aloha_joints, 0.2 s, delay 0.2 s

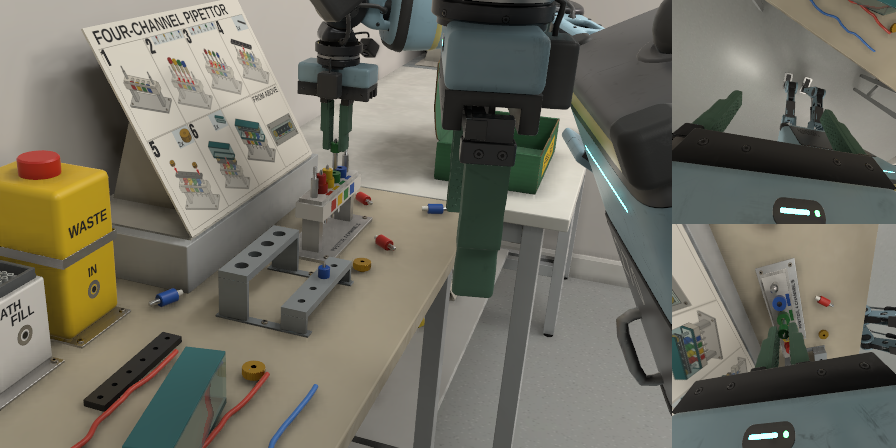R joints 147 80 -114 97 -84 96 -59, 441 -519 154, -1 -1 -100, -97 25 0, 14. L joints 7 129 60 129 -40 90 -114, 291 222 325, 0 0 -100, 0 -100 0, 110. Torso joints 414. Base. Camera 330 660 502, 8 -92 -38, -99 -10 4
[0.129, 2.249, 1.053, 2.250, -0.696, 1.573, -1.989, 1.00, 2.562, 1.397, -1.995, 1.700, -1.474, 1.675, -1.026, 0.13, 0.414, 0.000, 0.000, 0.000]

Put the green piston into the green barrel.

[0.128, 2.249, 1.053, 2.250, -0.696, 1.573, -1.989, 1.00, 2.551, 1.397, -1.997, 1.705, -1.477, 1.659, -1.020, 0.00, 0.414, 0.000, 0.000, 0.000]
